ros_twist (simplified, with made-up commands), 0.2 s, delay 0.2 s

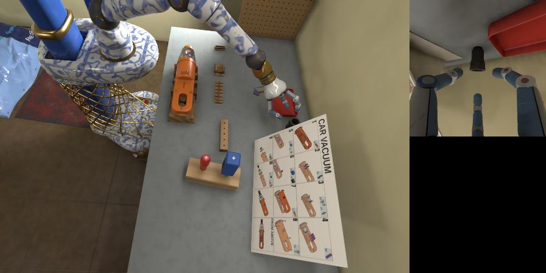R 811 -260 880, 68 -43 -59, 71 59 39, 62, tips 0 -39 147, 34 20 147, -34 19 146. Base. Camera 436 -757 1582, 5 44 -90, 100 5 8

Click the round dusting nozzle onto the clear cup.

twist: {linear: {x: 0.013, y: -0.009, z: -0.007}, angular: {x: 0.00, y: 0.00, z: 0.00}}
gripper: {position: 0.063}
thumb: {thumb_x: 0.000, thumb_y: 0.000, thumb_z: 0.000}
index: {index_x: 0.000, index_y: 0.000, index_z: 0.000}
middle: {middle_x: 0.000, middle_y: 0.000, middle_z: 0.000}
cmd_vel: {linear: {x: 0.000, y: 0.000}, angular: {z: 0.00}}
